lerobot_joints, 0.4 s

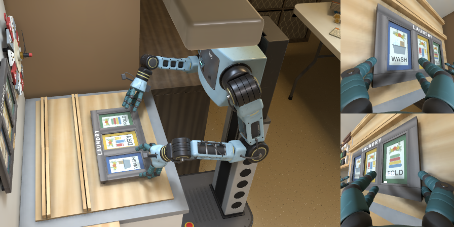R joints -23 15 1 132 39 -71 108, 395 -160 66, 49 48 -73, 0 -83 -55, 84, tips 19 -50 131, 19 51 131, -19 60 129, -19 -50 131. L joints -23 5 8 131 40 -78 97, 397 178 67, 50 -48 -72, -1 -83 55, 84, tips 19 51 131, 19 -50 131, -19 -61 129, -19 50 131. Torso joints 709. Base. Camera 628 1214 1233, -22 -72 -65, -97 24 6
{"right_j1.pos": -23.4, "right_j2.pos": 15.3, "right_j3.pos": 1.0, "right_j4.pos": 131.6, "right_j5.pos": 39.5, "right_j6.pos": -70.8, "right_j7.pos": 108.3, "right_grip.pos": 76, "right_thumb_x.pos": 18.6, "right_thumb_y.pos": -50.1, "right_thumb_z.pos": 131.1, "right_index_x.pos": 18.6, "right_index_y.pos": 50.5, "right_index_z.pos": 130.9, "right_middle_x.pos": -18.6, "right_middle_y.pos": 60.2, "right_middle_z.pos": 128.9, "right_ring_x.pos": -18.6, "right_ring_y.pos": -50.4, "right_ring_z.pos": 131.1, "left_j1.pos": -22.6, "left_j2.pos": 4.7, "left_j3.pos": 8.4, "left_j4.pos": 130.8, "left_j5.pos": 39.6, "left_j6.pos": -78.0, "left_j7.pos": 97.0, "left_grip.pos": 76, "left_thumb_x.pos": 18.6, "left_thumb_y.pos": 50.5, "left_thumb_z.pos": 130.9, "left_index_x.pos": 18.6, "left_index_y.pos": -50.1, "left_index_z.pos": 131.2, "left_middle_x.pos": -18.6, "left_middle_y.pos": -60.7, "left_middle_z.pos": 128.7, "left_ring_x.pos": -18.6, "left_ring_y.pos": 50.4, "left_ring_z.pos": 131.3, "t1.pos": 708.7, "forward.pos": 0.0, "left.pos": 0.0, "turn_left.pos": 0.0}

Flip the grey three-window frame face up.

{"right_j1.pos": -23.7, "right_j2.pos": 14.8, "right_j3.pos": 1.8, "right_j4.pos": 130.5, "right_j5.pos": 42.4, "right_j6.pos": -69.8, "right_j7.pos": 107.7, "right_grip.pos": 98, "right_thumb_x.pos": 18.6, "right_thumb_y.pos": -66.1, "right_thumb_z.pos": 131.1, "right_index_x.pos": 18.6, "right_index_y.pos": 66.5, "right_index_z.pos": 130.9, "right_middle_x.pos": -18.6, "right_middle_y.pos": 22.1, "right_middle_z.pos": 136.9, "right_ring_x.pos": -18.6, "right_ring_y.pos": -66.4, "right_ring_z.pos": 131.1, "left_j1.pos": -22.5, "left_j2.pos": 4.1, "left_j3.pos": 9.2, "left_j4.pos": 129.5, "left_j5.pos": 42.3, "left_j6.pos": -77.4, "left_j7.pos": 96.6, "left_grip.pos": 98, "left_thumb_x.pos": 18.6, "left_thumb_y.pos": 65.5, "left_thumb_z.pos": 130.9, "left_index_x.pos": 18.6, "left_index_y.pos": -66.1, "left_index_z.pos": 131.2, "left_middle_x.pos": -18.6, "left_middle_y.pos": -22.5, "left_middle_z.pos": 136.7, "left_ring_x.pos": -18.6, "left_ring_y.pos": 66.4, "left_ring_z.pos": 131.3, "t1.pos": 708.2, "forward.pos": -0.1, "left.pos": 0.2, "turn_left.pos": 0.0}
